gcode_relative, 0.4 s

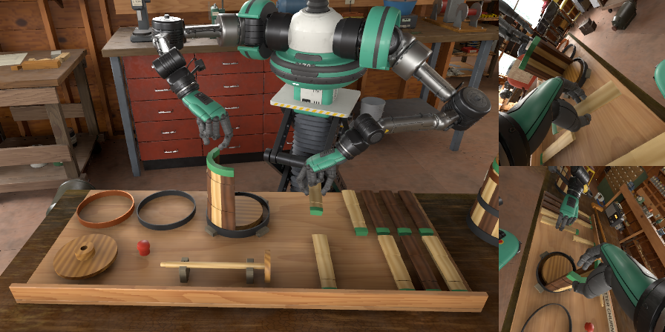R 522 -98 993, 3 2 -100, 1 100 3, 32, tips 15 23 124, 23 70 125, 6 70 125, -10 40 66, -21 39 60. L 409 147 845, 15 -2 -99, -31 95 -6, 29, tips 15 -25 124, 24 -69 125, 6 -69 125, -10 -42 56, -22 -42 51. Base. Camera 1251 368 1440, -76 -39 -52, -45 90 -1

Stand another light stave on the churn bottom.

T1 G91 G1 X-6.2 Y50.2 Z22.8 A-0.5 B1.1 C-27.3 S32.6
T2 G91 G1 X10.8 Y-0.5 Z41.4 A2.0 B-22.7 C-16.4 S14.0
